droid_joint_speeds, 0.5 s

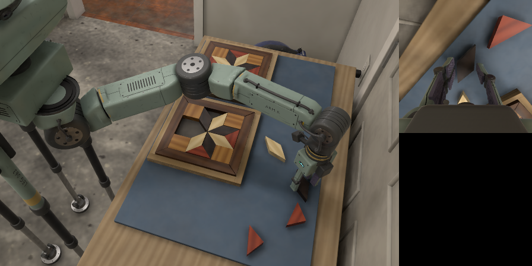R joints -41 100 90 61 -98 -95 24, 865 109 46, 0 0 -100, -70 -71 0, 47. Torso joints 609. Base. Camera 735 -426 878, -19 58 -79, 95 31 0

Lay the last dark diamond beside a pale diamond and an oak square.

[0.00, -0.01, 0.00, 0.00, 0.01, 0.01, 0.00, 0.71, 0.000, 0.000, 0.000, 0.000]
